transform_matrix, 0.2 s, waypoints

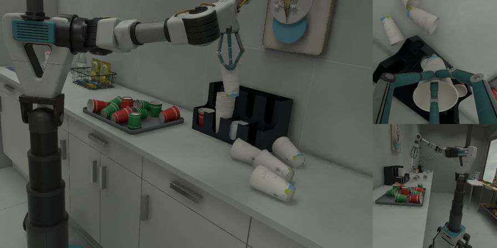R 227 -694 1261, 12 -17 -98, 56 83 -8, 1, tips 0 -7 198, 7 2 198, -6 2 199. Base. Camera -1255 -539 1486, 95 0 -31, 3 -100 8
matrix: -0.820 0.558 0.125 0.227 0.536 0.826 -0.173 -0.694 -0.199 -0.075 -0.977 1.261; gripper: 0.001; thumb: 0.000 -0.007 0.198; index: 0.007 0.002 0.198; middle: -0.006 0.002 0.199
base: 0.000 0.000 0.000

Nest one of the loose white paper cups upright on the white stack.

matrix: -0.564 0.775 0.285 0.346 0.789 0.607 -0.091 -0.692 -0.244 0.174 -0.954 1.260; gripper: 0.000; thumb: 0.000 -0.005 0.197; index: 0.003 0.002 0.197; middle: -0.001 -0.002 0.197
base: 0.000 -0.001 0.000
